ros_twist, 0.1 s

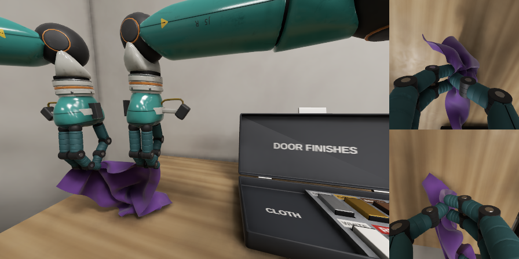R 450 143 155, 10 5 -99, -100 -1 -10, 0, tips 0 -16 143, 12 -5 144, -12 -4 144. L 449 276 151, 11 -5 -99, 99 1 11, 0, tips 0 3 141, 12 -8 144, -12 -8 144. Base. Camera 199 13 266, 98 14 -14, 14 -99 0

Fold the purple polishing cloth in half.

right_twist: {linear: {x: -0.002, y: 0.002, z: -0.016}, angular: {x: 0.00, y: 0.00, z: 0.00}}
right_gripper: {position: 0.000}
right_thumb: {thumb_x: 0.000, thumb_y: 0.000, thumb_z: 0.000}
right_index: {index_x: 0.000, index_y: 0.000, index_z: 0.000}
right_middle: {middle_x: 0.000, middle_y: 0.000, middle_z: 0.000}
left_twist: {linear: {x: -0.001, y: -0.008, z: -0.017}, angular: {x: 0.00, y: 0.00, z: 0.00}}
left_gripper: {position: 0.000}
left_thumb: {thumb_x: 0.000, thumb_y: 0.000, thumb_z: 0.000}
left_index: {index_x: 0.000, index_y: 0.000, index_z: 0.000}
left_middle: {middle_x: 0.000, middle_y: 0.000, middle_z: 0.000}
cmd_vel: {linear: {x: 0.000, y: 0.000}, angular: {z: 0.00}}
